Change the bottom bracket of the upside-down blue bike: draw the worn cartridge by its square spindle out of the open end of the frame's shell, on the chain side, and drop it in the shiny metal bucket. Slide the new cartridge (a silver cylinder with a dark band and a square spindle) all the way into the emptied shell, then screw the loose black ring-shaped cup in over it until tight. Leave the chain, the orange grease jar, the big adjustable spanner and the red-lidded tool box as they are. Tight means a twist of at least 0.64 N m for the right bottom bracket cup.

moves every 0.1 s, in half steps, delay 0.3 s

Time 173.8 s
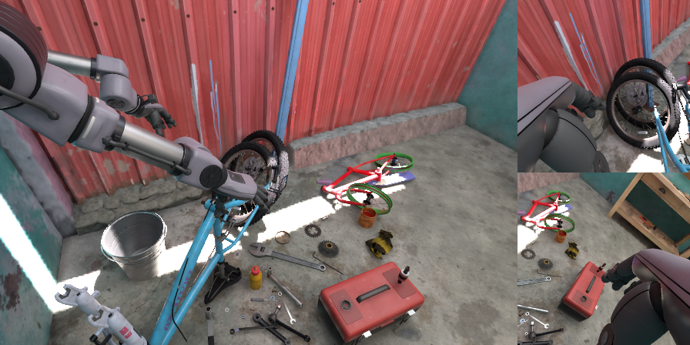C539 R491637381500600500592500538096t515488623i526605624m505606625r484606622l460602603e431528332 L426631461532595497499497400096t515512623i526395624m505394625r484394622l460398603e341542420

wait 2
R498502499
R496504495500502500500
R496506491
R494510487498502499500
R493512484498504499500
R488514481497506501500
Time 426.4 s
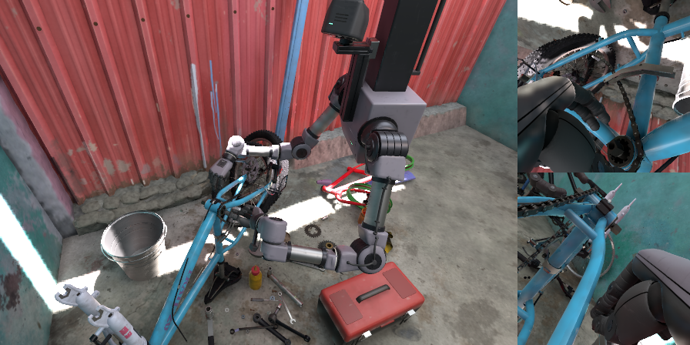C539 R458718489474590466463458417000t514540624i521549625m505549625r489541560l473538555e553699541 L480701433410499544471427439060t515490625i524415625m505415625r489460566l473463559e592698387

R517414525i500502500 L540496473
R516410527i500502500 L541494472
R515414526i500502500 L541494472
R515416526i500502500 L541494472
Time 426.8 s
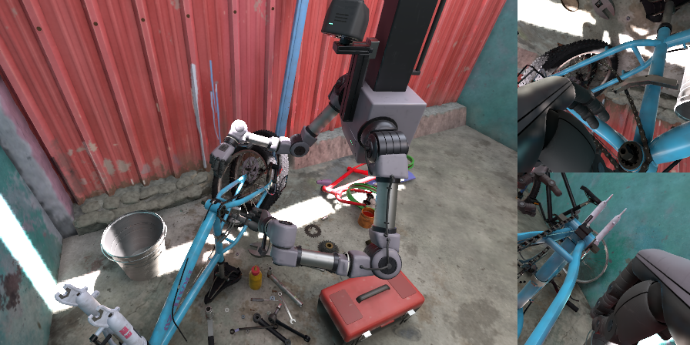C539 R462699495473590467463458417000t514540624i521549625m505549625r489541560l473538555e551698546 L488701428410499544471427439062t515492625i524414625m505414625r489460566l473463559e601691378

R512430522i500502500 L533496478
R509450515i500502500 L524496484
R505476508i500502500 L511498493
Ri500502500
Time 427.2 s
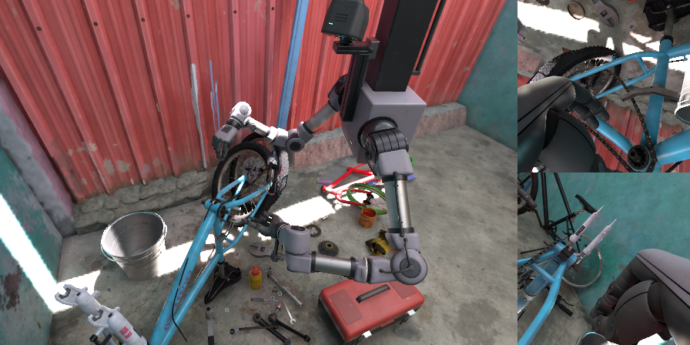C539 R465682501473590467463458417000t514540624i521549625m505549625r489541560l473538555e546694551 L497699422410499544471427439062t515492625i524414625m505414625r489460566l473463559e609679367

Ri500502500
Ri500502500
Ri500505501
Rt500496500i501512502m500506501r500500501l500500501
Rt500483501i502520503m500519502r500500504l500499503
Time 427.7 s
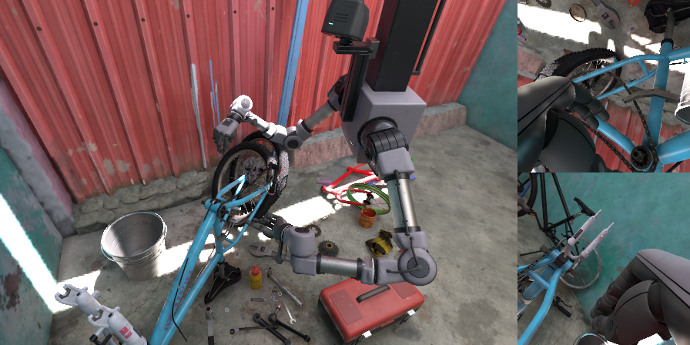C539 R466679502473590467463458417000t514540624i521549625m505549625r489541560l473538555e545693552 L498699422410499544471427439062t515492625i524414625m505414625r489460566l473463559e610676365

Rt500475501i502527501m500524501r500499505l500499504
Rt500478500i502523499m500521500l500499504
Rt501488499m500512499r500500502l500500502
Rt501496500i501506498
hold
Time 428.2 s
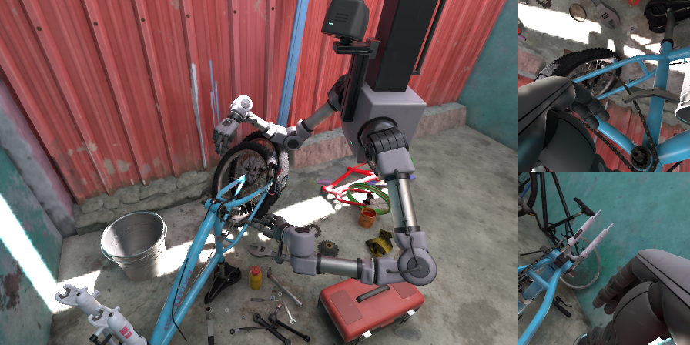C539 R466679502473590467463458417039t514518625i523573628m505572626r489540565l473537559e545693552 L498699422410499544471427439062t515492625i524414625m505414625r489460566l473463559e610676365

Rt500501500
Rt500501500
Ri500499500
Rt500501500
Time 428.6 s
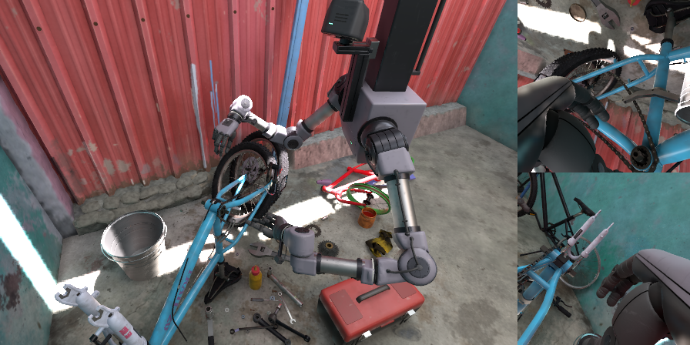C539 R466679502473590467463458417049t515514624i523579626m505577625r489540566l473537559e545693552 L498699422410499544471427439062t515492625i524414625m505414625r489460566l473463559e610676365

hold
hold
hold
hold
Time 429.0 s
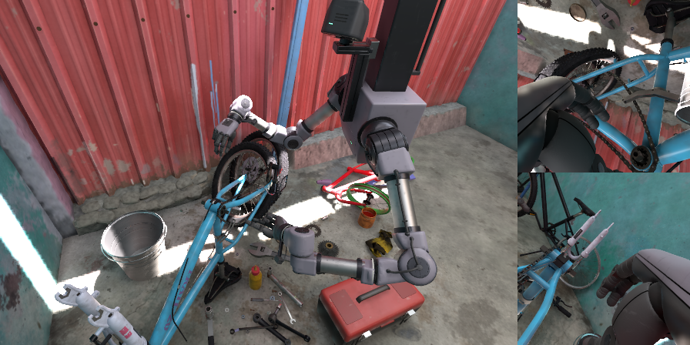C539 R466679502473590467463458417047t515515624i523578626m505577625r489540566l473537559e545693552 L498699422410499544471427439062t515492625i524414625m505414625r489460566l473463559e610676365

hold
